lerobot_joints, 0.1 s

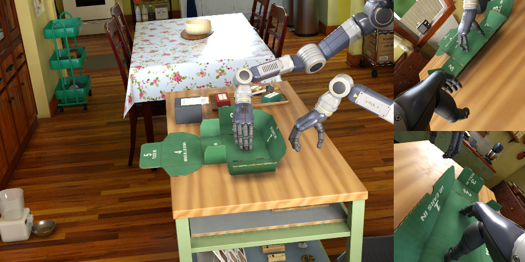R joints 1 60 -43 29 74 -69 -76, 612 -3 15, 0 3 -100, 9 100 3, 96, tips 15 -13 123, 21 102 125, 5 105 124, -12 106 121, -28 104 102. L joints 73 34 -86 116 30 -82 14, 431 196 77, -8 1 -100, -97 24 8, 52, tips 15 -13 124, 21 -80 125, 4 -81 125, -12 -81 121, -28 -83 109. Torso joints 666. Base. Camera 778 1797 866, 1 -91 -40, -100 2 -7
{"right_j1.pos": 1.1, "right_j2.pos": 60.0, "right_j3.pos": -42.9, "right_j4.pos": 28.9, "right_j5.pos": 73.9, "right_j6.pos": -69.3, "right_j7.pos": -75.9, "right_grip.pos": 100, "right_thumb_x.pos": 15.2, "right_thumb_y.pos": -12.7, "right_thumb_z.pos": 122.7, "right_index_x.pos": 20.7, "right_index_y.pos": 101.7, "right_index_z.pos": 125.5, "right_middle_x.pos": 5.0, "right_middle_y.pos": 104.8, "right_middle_z.pos": 124.5, "right_ring_x.pos": -12.3, "right_ring_y.pos": 106.4, "right_ring_z.pos": 121.2, "right_little_x.pos": -28.5, "right_little_y.pos": 104.2, "right_little_z.pos": 102.4, "left_j1.pos": 73.0, "left_j2.pos": 34.3, "left_j3.pos": -85.8, "left_j4.pos": 116.2, "left_j5.pos": 29.7, "left_j6.pos": -82.0, "left_j7.pos": 14.2, "left_grip.pos": 54, "left_thumb_x.pos": 15.1, "left_thumb_y.pos": -13.5, "left_thumb_z.pos": 124.5, "left_index_x.pos": 21.2, "left_index_y.pos": -79.9, "left_index_z.pos": 125.4, "left_middle_x.pos": 4.1, "left_middle_y.pos": -80.5, "left_middle_z.pos": 125.1, "left_ring_x.pos": -12.2, "left_ring_y.pos": -80.8, "left_ring_z.pos": 121.4, "left_little_x.pos": -28.0, "left_little_y.pos": -82.6, "left_little_z.pos": 109.3, "t1.pos": 666.4, "forward.pos": 0.0, "left.pos": 0.0, "turn_left.pos": 0.0}

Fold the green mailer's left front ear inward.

{"right_j1.pos": -0.5, "right_j2.pos": 60.5, "right_j3.pos": -42.6, "right_j4.pos": 24.8, "right_j5.pos": 74.3, "right_j6.pos": -68.1, "right_j7.pos": -78.1, "right_grip.pos": 100, "right_thumb_x.pos": 15.0, "right_thumb_y.pos": -12.2, "right_thumb_z.pos": 122.9, "right_index_x.pos": 20.9, "right_index_y.pos": 105.7, "right_index_z.pos": 123.9, "right_middle_x.pos": 4.2, "right_middle_y.pos": 106.0, "right_middle_z.pos": 125.2, "right_ring_x.pos": -12.2, "right_ring_y.pos": 106.2, "right_ring_z.pos": 121.3, "right_little_x.pos": -28.3, "right_little_y.pos": 103.8, "right_little_z.pos": 102.5, "left_j1.pos": 76.2, "left_j2.pos": 31.7, "left_j3.pos": -90.0, "left_j4.pos": 113.3, "left_j5.pos": 27.2, "left_j6.pos": -78.0, "left_j7.pos": 12.0, "left_grip.pos": 54, "left_thumb_x.pos": 15.1, "left_thumb_y.pos": -13.7, "left_thumb_z.pos": 124.6, "left_index_x.pos": 21.2, "left_index_y.pos": -79.5, "left_index_z.pos": 125.5, "left_middle_x.pos": 4.1, "left_middle_y.pos": -80.2, "left_middle_z.pos": 125.2, "left_ring_x.pos": -12.3, "left_ring_y.pos": -81.3, "left_ring_z.pos": 121.4, "left_little_x.pos": -28.0, "left_little_y.pos": -82.5, "left_little_z.pos": 109.3, "t1.pos": 666.6, "forward.pos": 0.0, "left.pos": 0.2, "turn_left.pos": 0.0}
